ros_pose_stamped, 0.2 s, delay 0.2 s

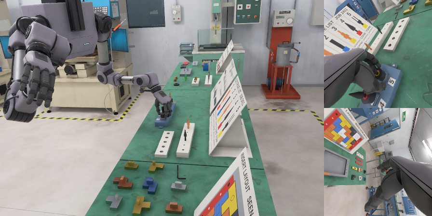R 483 -506 443, 2 -57 -82, 96 -23 19, 96, tips 15 -12 123, 26 105 124, 5 106 125, -16 106 122, -40 102 103. L 364 293 62, 0 1 -100, -97 24 0, 46, tips 15 -17 124, 23 -78 125, 5 -78 125, -11 -40 65, -27 -38 58. Base. Camera 1120 -871 666, -51 78 -38, 85 53 -6
right_pose: {position: {x: 0.4827, y: -0.5058, z: 0.4431}, orientation: {x: 0.765, y: 0.569, z: -0.170, w: 0.250}}
right_gripper: {position: 0.0960}
right_thumb: {thumb_x: 0.0150, thumb_y: -0.0120, thumb_z: 0.1231}
right_index: {index_x: 0.0259, index_y: 0.1054, index_z: 0.1244}
right_middle: {middle_x: 0.0050, middle_y: 0.1062, middle_z: 0.1253}
right_ring: {ring_x: -0.0161, ring_y: 0.1062, ring_z: 0.1217}
right_little: {little_x: -0.0397, little_y: 0.1020, little_z: 0.1032}
left_pose: {position: {x: 0.3636, y: 0.2932, z: 0.0617}, orientation: {x: -0.615, y: 0.788, z: 0.004, w: 0.001}}
left_gripper: {position: 0.0457}
left_thumb: {thumb_x: 0.0153, thumb_y: -0.0170, thumb_z: 0.1240}
left_index: {index_x: 0.0232, index_y: -0.0775, index_z: 0.1255}
left_middle: {middle_x: 0.0050, middle_y: -0.0779, middle_z: 0.1247}
left_ring: {ring_x: -0.0113, ring_y: -0.0399, ring_z: 0.0651}
left_little: {little_x: -0.0271, little_y: -0.0378, little_z: 0.0582}
base: {forward: 0.0000, left: 0.0000, turn_left: 0.000}

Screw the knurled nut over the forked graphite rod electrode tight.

left_pose: {position: {x: 0.3636, y: 0.2927, z: 0.0621}, orientation: {x: -0.747, y: 0.664, z: 0.004, w: 0.001}}
left_gripper: {position: 0.0385}
left_thumb: {thumb_x: 0.0153, thumb_y: -0.0216, thumb_z: 0.1241}
left_index: {index_x: 0.0232, index_y: -0.0754, index_z: 0.1249}
left_middle: {middle_x: 0.0050, middle_y: -0.0747, middle_z: 0.1249}
left_ring: {ring_x: -0.0113, ring_y: -0.0399, ring_z: 0.0661}
left_little: {little_x: -0.0272, little_y: -0.0380, little_z: 0.0591}
base: {forward: -0.0001, left: 0.0000, turn_left: 0.000}
